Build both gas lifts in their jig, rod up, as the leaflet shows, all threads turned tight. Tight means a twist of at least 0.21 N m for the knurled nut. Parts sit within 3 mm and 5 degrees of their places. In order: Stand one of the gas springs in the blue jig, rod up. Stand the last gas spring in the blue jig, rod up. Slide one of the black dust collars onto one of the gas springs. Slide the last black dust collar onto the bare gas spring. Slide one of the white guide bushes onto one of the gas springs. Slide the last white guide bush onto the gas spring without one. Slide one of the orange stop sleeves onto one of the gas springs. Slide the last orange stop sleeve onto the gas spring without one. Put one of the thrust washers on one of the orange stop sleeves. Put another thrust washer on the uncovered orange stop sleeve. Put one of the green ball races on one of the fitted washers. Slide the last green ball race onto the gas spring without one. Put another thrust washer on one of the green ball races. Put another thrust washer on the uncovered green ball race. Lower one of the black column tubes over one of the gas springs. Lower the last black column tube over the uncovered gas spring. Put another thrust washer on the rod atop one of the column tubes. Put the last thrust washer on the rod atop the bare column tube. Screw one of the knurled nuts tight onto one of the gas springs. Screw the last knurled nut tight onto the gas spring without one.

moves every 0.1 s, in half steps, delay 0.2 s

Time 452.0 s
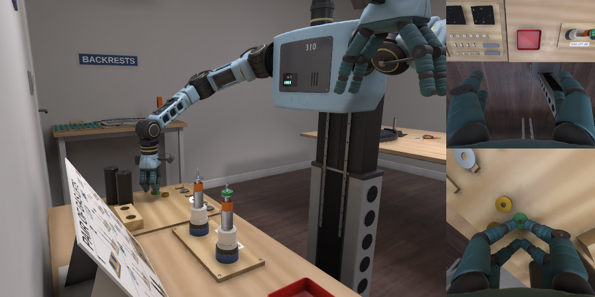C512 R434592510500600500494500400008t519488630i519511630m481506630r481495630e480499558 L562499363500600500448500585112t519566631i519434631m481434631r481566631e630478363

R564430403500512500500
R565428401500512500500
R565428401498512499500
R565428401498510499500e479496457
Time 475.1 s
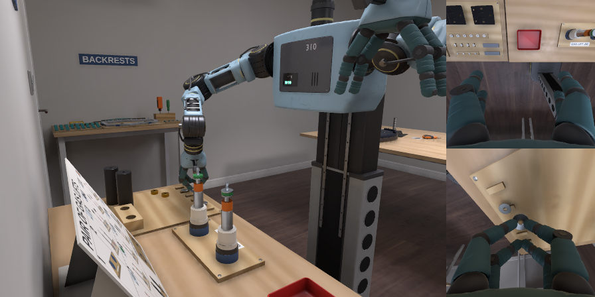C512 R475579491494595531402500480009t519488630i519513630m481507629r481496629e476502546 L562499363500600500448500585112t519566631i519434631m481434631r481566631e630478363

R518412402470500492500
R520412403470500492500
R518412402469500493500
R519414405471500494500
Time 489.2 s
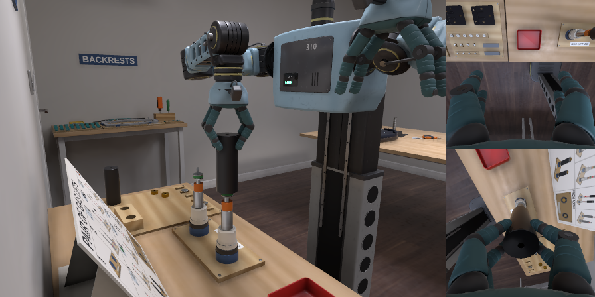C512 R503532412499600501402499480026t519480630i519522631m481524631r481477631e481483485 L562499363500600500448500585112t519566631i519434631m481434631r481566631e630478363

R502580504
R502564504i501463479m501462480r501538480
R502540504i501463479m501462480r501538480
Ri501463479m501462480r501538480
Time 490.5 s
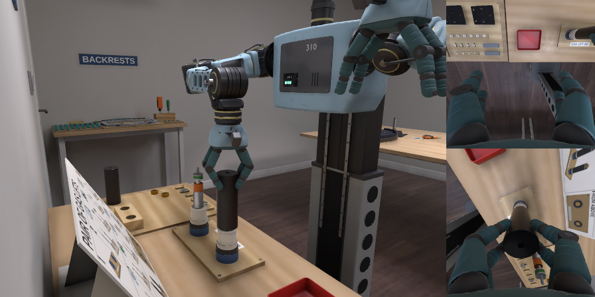C512 R503552412499600501402499480026t519480630i519522631m481524631r481477631e482492486 L562499362500600500448500585112t519566631i519434631m481434631r481566631e630478363

R502524504i501463479m501462480r501538479
R502520504i501463479m501462480r501538480
Ri501463479m501462480r501538480
Ri501463479m501462480r501538480
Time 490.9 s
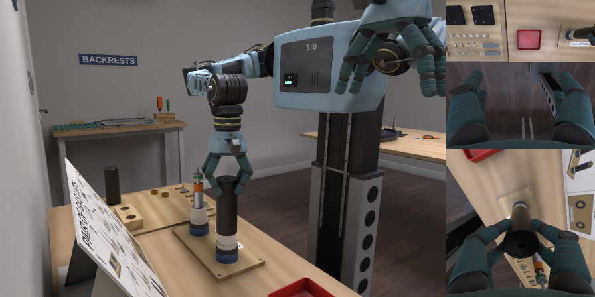C512 R503556412499600501402499480026t519480630i519522631m481524631r481477631e483494486 L562499362500600500448500585112t519566631i519434631m481434631r481566631e630478363

Ri501463479m501462480r501538479
Ri501463479m501462480r501538479
Ri501463478m501462479r501538479
Ri501463478m501462479r501538479
Ri501463479m501462480r501538480
R500496504i501463479m502462480r501538479
Ri502463479m502462480r502538479
Ri502463479m502462480r502538479
Ri502463479m502462480r502538479
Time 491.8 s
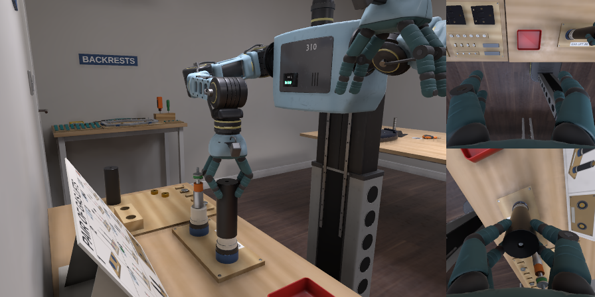C512 R503557412499600501402499480026t519479630i519522631m481524631r481476631e483495486 L562499362500600500448500585112t519566631i519434631m481434631r481566631e630478363

Ri502463479m502462480r502538479
Ri502463479m502462480r502538479
Ri502463479m502462480r502538479
R501498503502500501500i502463479m502462480r502538479
Ri502463479m502462480r502538479
Ri502463479m502462480r502538479
R501502503i502463479m502462480r502538479
R501506503i502463479m502462480r502538479
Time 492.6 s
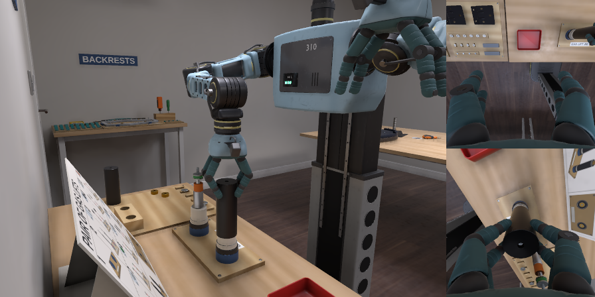C512 R503557413499600501402499480026t519479630i519522631m481524631r481476631e483495485 L562499362500600500448500585112t519566631i519434631m481434631r481566631e630478363

R501514503i502463479m502462480r502538479
R500520504i502463479m502462480r502538479
R501522505t498523491i502463479m502462480r502538479
R502522504i502463479m502462480r502538479
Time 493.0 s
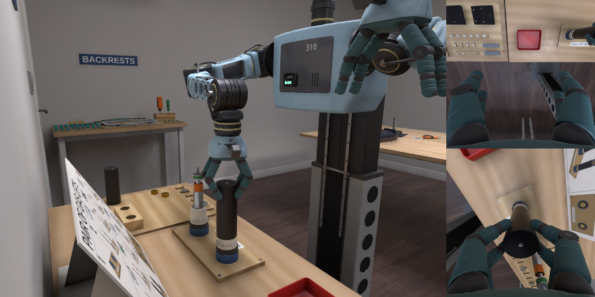C512 R503558412499600502402499480026t519479630i519522631m481524631r481476631e483495485 L562499362500600500448500585112t519566631i519434631m481434631r481566631e630478363

R501514503i502463479m502462480r502538479
R501506503t499523491i502463479m502462480r502538479
Ri502463479m502462480r502538479
Ri502463479m502462480r502538479
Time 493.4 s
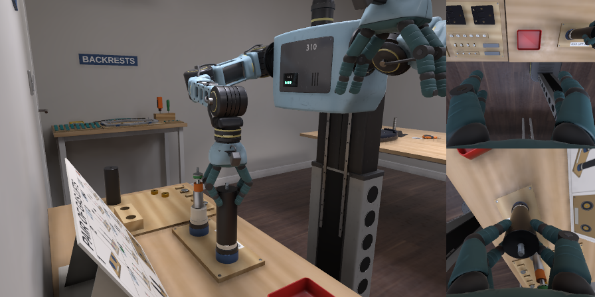C512 R503562413499600502402499480026t519479630i519522631m481524631r481476631e484497485 L562499362500600500448500585112t519566631i519434631m481434631r481566631e630478363

Ri502463479m502462480r502538479
Ri502463479m502462480r502538479
Ri502463479m502462480r502538479
Ri502463479m502462480r502538479
R501506503t499512496i501480492m501479492r501521492
Rt500499500i500499500m500499500r500499500
Rt500498500i500502500m500502500r500498500
Rt500496500i500503500m500504500r500496500
Rt500490500i500510500m500510500r500491500
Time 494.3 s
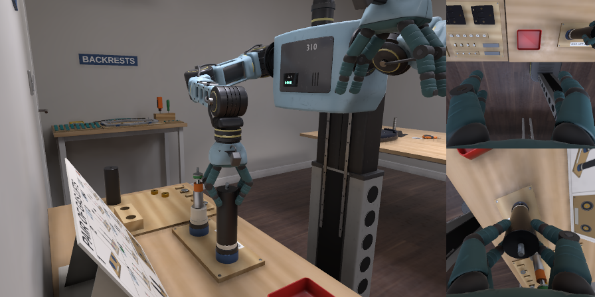C512 R503562413499600501402499479030t519477630i519523631m481525631r481475631e484497485 L562499363500600500448500585112t519566631i519434631m481434631r481566631e630478363

Rt500475500i500525499m500524499r500476499
Rt500478500i500522500m500520500r500480500
Rt500487500i500514500m500512500r500487500
Ri500504500m500503500r500496500
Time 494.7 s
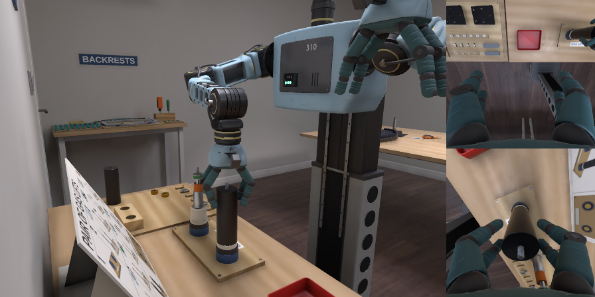C512 R503563412499600502402499480051t519466631i519533631m481535631r481465631e484497485 L562499362500600500448500585112t519566631i519434631m481434631r481566631e630478363

hold
R499484502e498484496
R501460503e494476499
R492434509e485464505
R480416523
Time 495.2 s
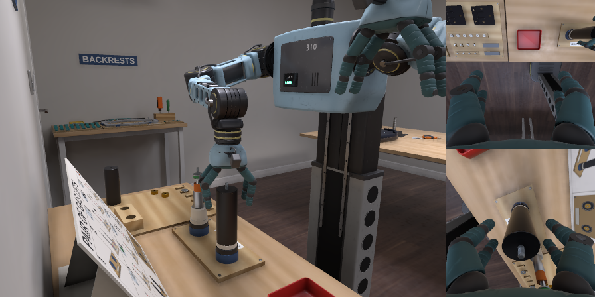C512 R503563413499600502402499480078t519453631i519547631m481547631r481453631e484497485 L562499362500600500448500585112t519566631i519434631m481434631r481566631e630478363

R453420544
R428438567
R407460582
R397474592
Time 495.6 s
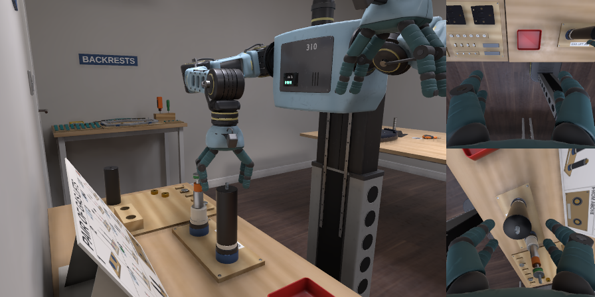C512 R500552415499600501402499480078t519453631i519547631m481547631r481453631e480491488 L562499362500600500448500585112t519566631i519434631m481434631r481566631e630478363

R392484596
R391490598e467486603
R391496598500500500500
R391502598
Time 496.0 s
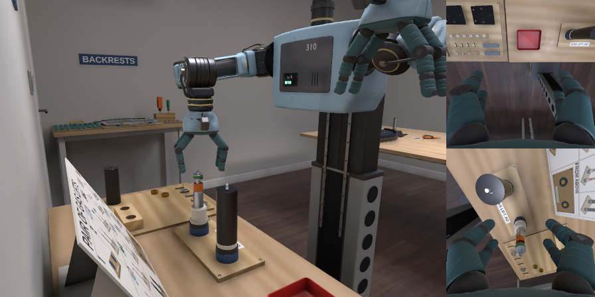C512 R485546428499600501402499480078t519453631i519547631m481547631r481453631e472489503 L562499363500600500448500585112t519566631i519434631m481434631r481566631e630478363

R391508598
R392514596
R392518596
R392520596e502498571
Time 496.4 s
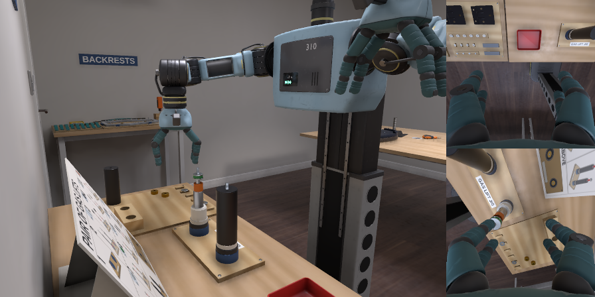C512 R470546441499600500402499479078t519453631i519547631m481547631r481453631e469488520 L562499362500600500448500585112t519566631i519434631m481434631r481566631e631478363

R392522596500500500500e505498566
R392522596e506496557
R392520596e507498548
R392520596e507500539
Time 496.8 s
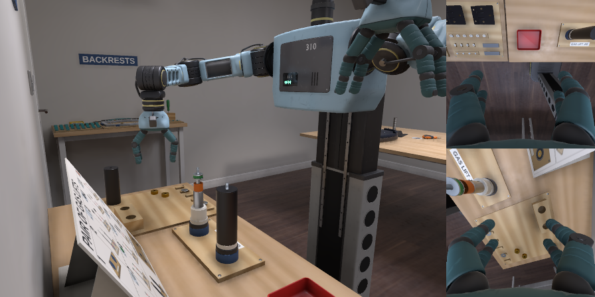C512 R450549458499600500402500479078t519453631i519547631m481547631r481453631e469488532 L562499362500600500448500585112t519566631i519434631m481434631r481566631e631478363

R393520595e506502529
R395520596e503500518
R395520596500500500500
R393520595
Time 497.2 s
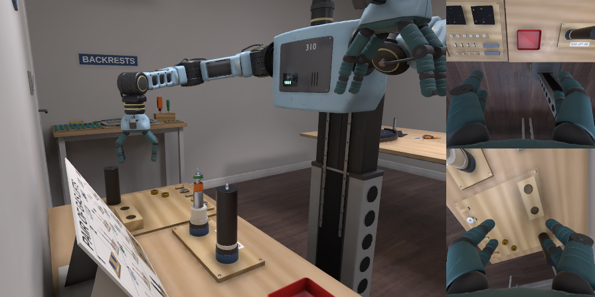C512 R433553473500600500402500479078t519453631i519547631m481547631r481453631e470488539 L562499363500600500448500585112t519566631i519434631m481434631r481566631e630478363

R393520595
R394522593
R406526584
R429532565
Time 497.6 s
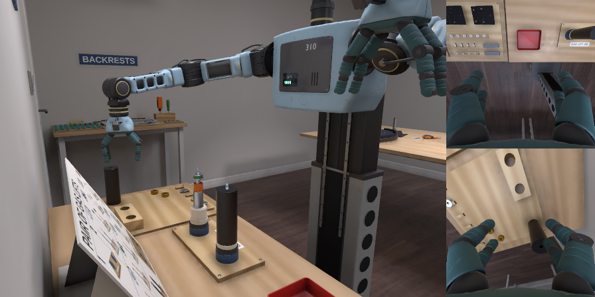C512 R418556486501600500402501479078t519453631i519547631m481547631r481453631e470488540 L562499363500600500448500585112t519566631i519434631m481434631r481566631e630478363

R454530543
hold
R492510509
hold
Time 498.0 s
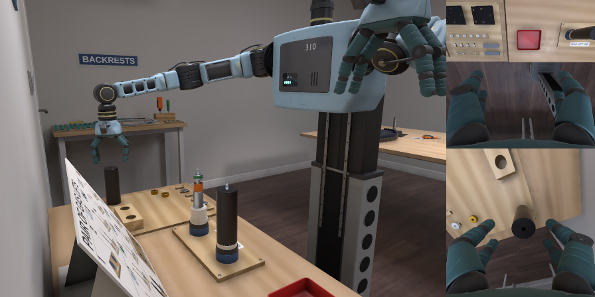C512 R402561500501600500402501479078t519453631i519547631m481547631r481453631e470491533 L562499363500600500448500585112t519566631i519434631m481434631r481566631e630478363

hold
hold
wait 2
R503498499
hold
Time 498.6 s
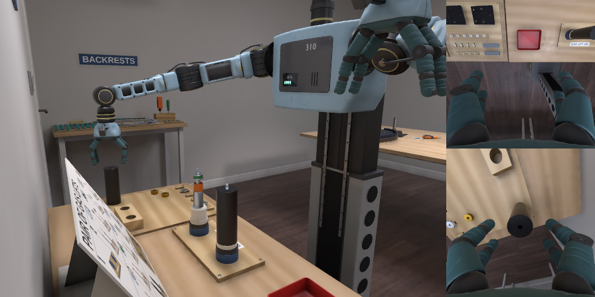C512 R401562501500600500402500479078t519453631i519547631m481547631r481453631e470491531 L562499363500600500448500585112t519566631i519434631m481434631r481566631e630478363

hold
R505518499t500506500i500495500m500495500r500505500
R507538500
R507556500t500506500i500495500m500495500r500505500
R504558500t500505500i500495500m500495500r500505500
R503548502t500505500i500495500m500495500r500505500
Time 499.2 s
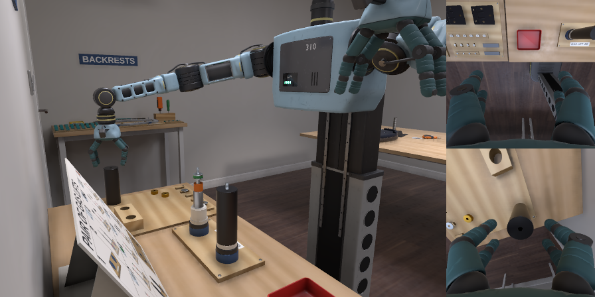C512 R401564500500600500402500479071t519457631i519544631m481544631r481456631e470492531 L562499363500600500448500585112t519566631i519434631m481434631r481566631e630478363

R502532501t500505500i500495500m500495500r500505500
R503518502t500505500i500495500m500495500r500505500
Rt500505500i500495500m500495500r500505500
R503502502t500505500i500495500m500495500r500505500
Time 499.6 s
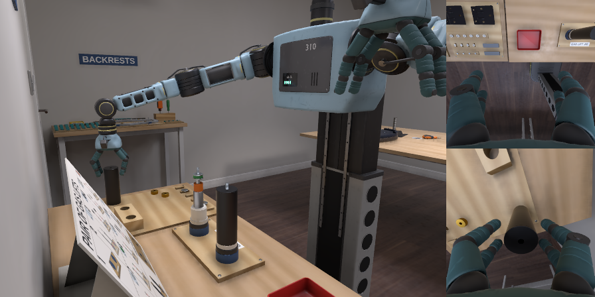C512 R402573500500600500402500479059t519463631i519538631m481539631r481461631e470496527 L562499363500600500448500585112t519566631i519434631m481434631r481566631e630478363

Rt500505500i500495500m500495500r500505500
Rt500505500i500495500m500495500r500505500
Rt500505500i500495500m500495500r500505500
Rt500505500i500495500m500495500r500505500
